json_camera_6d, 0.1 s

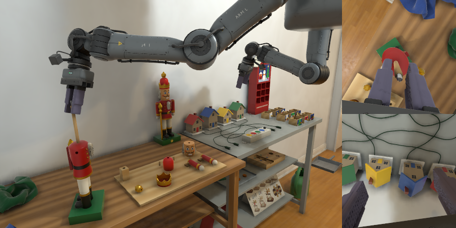R 422 -178 1367, -12 87 48, -59 33 -74, 94. L -301 -13 706, -14 99 -2, -83 -11 54, 22. Base. Camera 520, -5 -96 -27
{"right": {"position": [0.422, -0.178, 1.367], "rotation": [0.799, 0.371, -0.472, -0.589, 0.329, -0.738], "gripper": 0.094}, "left": {"position": [-0.301, -0.013, 0.706], "rotation": [-0.535, -0.096, -0.839, -0.832, -0.108, 0.544], "gripper": 0.022}, "base": [0.000, 0.000, 0.000]}

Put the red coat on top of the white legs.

{"right": {"position": [0.422, -0.178, 1.367], "rotation": [0.799, 0.371, -0.472, -0.589, 0.329, -0.738], "gripper": 0.094}, "left": {"position": [-0.301, -0.013, 0.706], "rotation": [-0.535, -0.097, -0.839, -0.833, -0.109, 0.543], "gripper": 0.033}, "base": [0.000, 0.000, 0.000]}
